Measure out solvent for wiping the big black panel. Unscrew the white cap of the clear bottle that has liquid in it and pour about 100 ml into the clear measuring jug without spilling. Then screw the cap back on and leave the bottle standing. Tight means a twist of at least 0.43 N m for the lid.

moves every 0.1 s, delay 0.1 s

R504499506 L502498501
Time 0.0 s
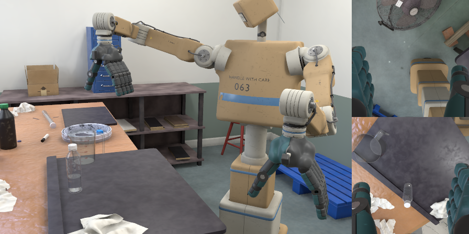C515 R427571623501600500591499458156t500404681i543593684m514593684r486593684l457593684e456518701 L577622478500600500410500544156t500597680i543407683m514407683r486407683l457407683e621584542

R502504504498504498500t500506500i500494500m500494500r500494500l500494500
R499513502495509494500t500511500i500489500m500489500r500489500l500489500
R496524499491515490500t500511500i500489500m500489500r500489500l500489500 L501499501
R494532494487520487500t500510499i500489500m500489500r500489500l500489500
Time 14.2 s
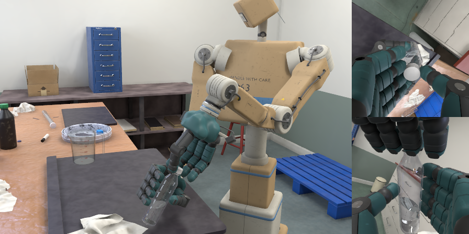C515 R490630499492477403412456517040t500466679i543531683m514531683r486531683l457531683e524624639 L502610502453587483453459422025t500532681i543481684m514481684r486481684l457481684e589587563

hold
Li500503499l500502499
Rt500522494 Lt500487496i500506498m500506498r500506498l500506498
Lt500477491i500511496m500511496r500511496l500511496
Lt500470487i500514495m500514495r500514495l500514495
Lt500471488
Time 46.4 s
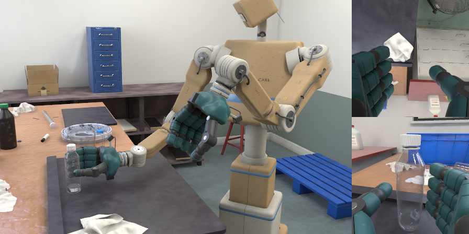C515 R402643578414500449449501586070t500450680i543546683m514546683r486546683l457546683e502624681 L509596504453587484538503407074t500551680i543452683m514452683r486452683l457452683e591585560

R509496505t500491501i500510500m500510500r500510500l500510500
R517495510t500488501i500513500m500513500r500513500l500513500
R524492514
R528488517t500493500
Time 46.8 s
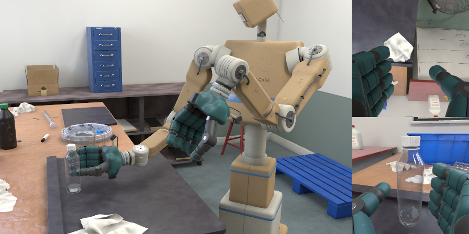C515 R406642580414500449449501586083t500445681i543554684m514554684r486554684l457554684e505624684 L509596504453587484538503407074t500551680i543452683m514452683r486452683l457452683e591585560

R530483518i500502500m500502500r500502500l500502500
R529481517
R525480513
R519480510
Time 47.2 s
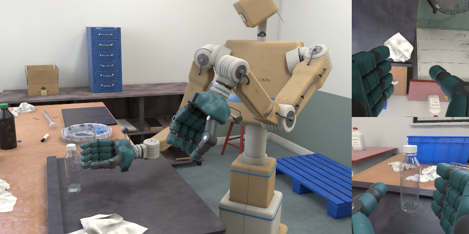C515 R418637587414501449449501586094t500439681i543558684m514558684r486558684l457558684e514625694 L509596504453587484538503407074t500551680i543452683m514452683r486452683l457452683e591585560

R514483507
R509488505
R505492502
hold
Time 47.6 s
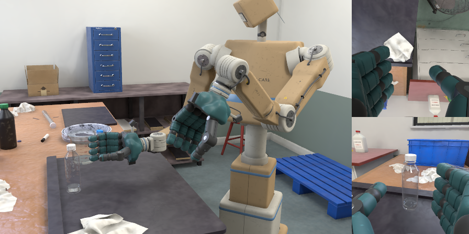C515 R424631590414500448449501586094t500439681i543559684m514559684r486559684l457559684e518625699 L509596504453587484538503407074t500551680i543452683m514452683r486452683l457452683e591585560

hold
hold
hold
hold
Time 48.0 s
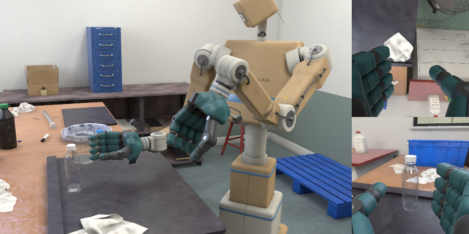C515 R424630590414500448448501586094t500439681i543559684m514559684r486559684l457559684e518625699 L509596504453587484538503407074t500551680i543452683m514452683r486452683l457452683e591585560

hold
hold
hold
hold
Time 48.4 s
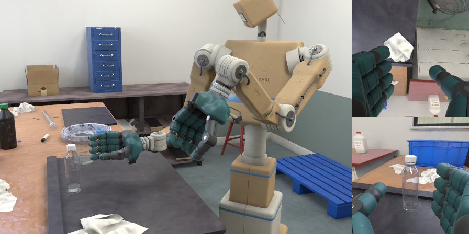C515 R424630590414500448448501586094t500439681i543559684m514559684r486559684l457559684e518625699 L509596504453587484538503407074t500551680i543452683m514452683r486452683l457452683e591585560

hold
hold
hold
hold
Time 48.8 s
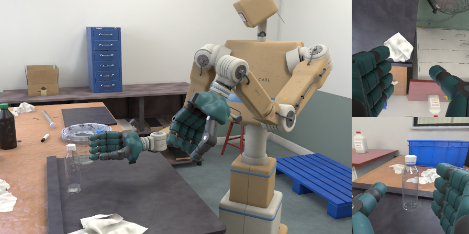C515 R424630590414500448448501586094t500439681i543559684m514559684r486559684l457559684e518625699 L509596504453587484538503407074t500551680i543452683m514452683r486452683l457452683e591585560

hold
hold
hold
hold
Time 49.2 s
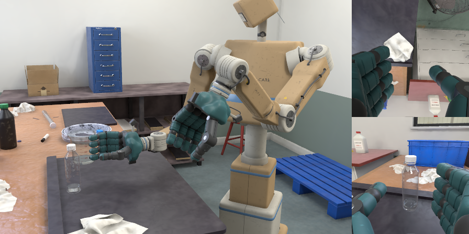C515 R424630590414500448448501586094t500439681i543559684m514559684r486559684l457559684e518625699 L509596504453587484538503407074t500551680i543452683m514452683r486452683l457452683e591585560

done
